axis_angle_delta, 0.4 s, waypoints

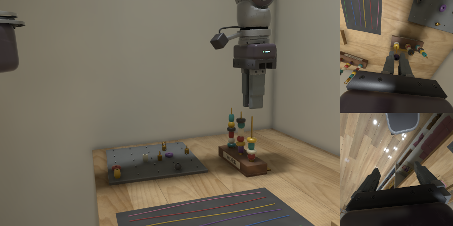R 326 -126 221, 0 0 -100, 0 100 0, 94. L 416 542 162, 0 -1 -100, -70 71 0, 17. Base. Camera 590 -124 291, -49 85 -21, 87 49 -4

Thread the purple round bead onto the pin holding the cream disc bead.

right position: 0.0 0.0 0.0; rotation: 0.85 -0.53 -0.01 0.1
left position: 0.0 0.0 -0.8; rotation: -0.39 0.23 0.89 0.1; gripper: 1.3
base: 0.0 0.0 0.0
